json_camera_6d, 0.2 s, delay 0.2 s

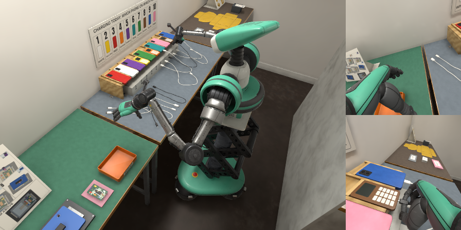R 10 -605 1855, -41 46 79, 52 -59 62, 0, tips 15 37 105, 19 56 107, 6 45 63, -10 43 56, -22 42 51. L -225 5 1108, -6 56 83, 100 7 2, 96, tips 15 12 123, 21 -106 124, 4 -106 125, -13 -107 122, -28 -104 102. Base. Camera 1014, 6 -70 -72
{"right": {"position": [0.010, -0.605, 1.855], "rotation": [-0.749, -0.663, -0.004, 0.519, -0.590, 0.618], "gripper": 0.000, "thumb": [0.015, 0.037, 0.105], "index": [0.019, 0.056, 0.107], "middle": [0.006, 0.045, 0.063], "ring": [-0.010, 0.043, 0.056], "little": [-0.022, 0.042, 0.051]}, "left": {"position": [-0.225, 0.005, 1.108], "rotation": [0.047, -0.827, 0.560, 0.997, 0.071, 0.020], "gripper": 0.096, "thumb": [0.015, 0.012, 0.123], "index": [0.021, -0.106, 0.124], "middle": [0.004, -0.106, 0.125], "ring": [-0.013, -0.107, 0.122], "little": [-0.028, -0.104, 0.102]}, "base": [0.000, 0.000, 0.000]}

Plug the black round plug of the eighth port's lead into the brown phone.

{"right": {"position": [0.000, -0.608, 1.856], "rotation": [-0.758, -0.652, 0.009, 0.515, -0.591, 0.621], "gripper": 0.000, "thumb": [0.020, 0.052, 0.096], "index": [0.022, 0.041, 0.098], "middle": [0.006, 0.045, 0.063], "ring": [-0.010, 0.043, 0.056], "little": [-0.021, 0.041, 0.052]}, "left": {"position": [-0.227, 0.005, 1.109], "rotation": [0.047, -0.827, 0.561, 0.997, 0.069, 0.019], "gripper": 0.096, "thumb": [0.015, 0.012, 0.123], "index": [0.021, -0.106, 0.124], "middle": [0.004, -0.106, 0.125], "ring": [-0.013, -0.107, 0.122], "little": [-0.028, -0.104, 0.102]}, "base": [0.000, 0.000, 0.000]}
